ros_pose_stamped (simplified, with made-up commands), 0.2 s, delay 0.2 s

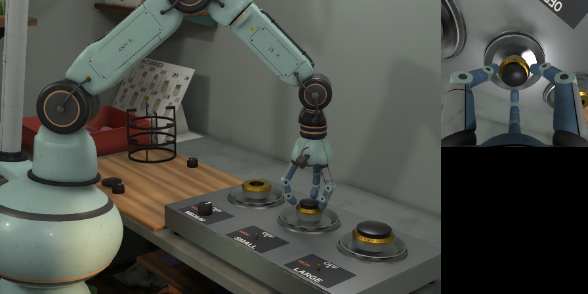R 389 -361 131, 0 0 -100, 1 100 0, 60, tips 0 -38 147, 33 19 146, -33 19 147. Base. Camera -638 -1339 673, 59 75 -29, 79 -61 1
pose: {position: {x: 0.3886, y: -0.3612, z: 0.1313}, orientation: {x: -0.003, y: -1.000, z: 0.000, w: 0.002}}
gripper: {position: 0.0603}
thumb: {thumb_x: 0.0000, thumb_y: -0.0382, thumb_z: 0.1468}
index: {index_x: 0.0328, index_y: 0.0191, index_z: 0.1464}
middle: {middle_x: -0.0329, middle_y: 0.0194, middle_z: 0.1466}
base: {forward: 0.0000, left: 0.0000, turn_left: 0.000}

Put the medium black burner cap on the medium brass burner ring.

pose: {position: {x: 0.3829, y: -0.3122, z: 0.1660}, orientation: {x: 0.015, y: -1.000, z: 0.001, w: 0.001}}
gripper: {position: 0.0720}
thumb: {thumb_x: 0.0000, thumb_y: -0.0442, thumb_z: 0.1468}
index: {index_x: 0.0378, index_y: 0.0221, index_z: 0.1464}
middle: {middle_x: -0.0379, middle_y: 0.0224, middle_z: 0.1466}
